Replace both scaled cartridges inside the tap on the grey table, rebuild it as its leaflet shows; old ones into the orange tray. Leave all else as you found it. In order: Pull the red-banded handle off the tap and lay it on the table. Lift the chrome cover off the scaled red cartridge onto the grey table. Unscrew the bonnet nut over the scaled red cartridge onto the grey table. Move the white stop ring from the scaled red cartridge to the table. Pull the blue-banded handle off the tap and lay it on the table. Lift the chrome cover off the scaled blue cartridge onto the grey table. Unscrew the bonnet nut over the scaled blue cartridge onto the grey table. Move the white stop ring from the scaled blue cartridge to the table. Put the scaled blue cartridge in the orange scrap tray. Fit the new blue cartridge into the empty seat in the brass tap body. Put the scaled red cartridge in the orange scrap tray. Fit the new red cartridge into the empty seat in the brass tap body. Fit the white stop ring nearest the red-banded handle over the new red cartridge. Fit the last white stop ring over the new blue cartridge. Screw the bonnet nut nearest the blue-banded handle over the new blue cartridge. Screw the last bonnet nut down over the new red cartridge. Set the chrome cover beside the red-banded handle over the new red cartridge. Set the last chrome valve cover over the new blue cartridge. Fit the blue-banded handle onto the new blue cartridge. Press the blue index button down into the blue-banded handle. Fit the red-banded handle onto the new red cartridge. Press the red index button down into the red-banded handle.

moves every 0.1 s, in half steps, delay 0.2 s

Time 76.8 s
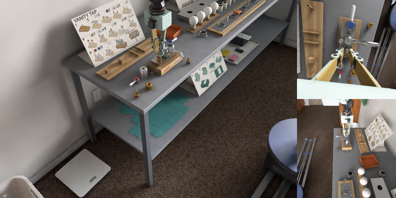C544 R504732589500600500575500434023e601583571

R500500500500500500495
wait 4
R500488500
R500474500
R500464500
R499462498
R498452494
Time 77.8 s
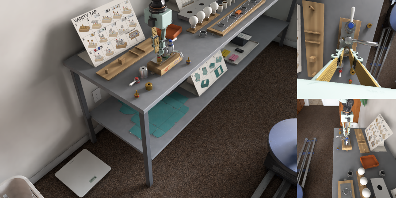C544 R504728589500600500575500434023e602581571

R498446486
R493458456
R486478425
R482498405
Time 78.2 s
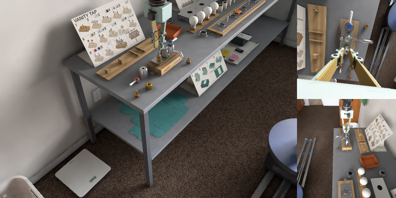C544 R503718587499600500575500434023e605576569

R483514401
R484540411
R486562425
R492584450
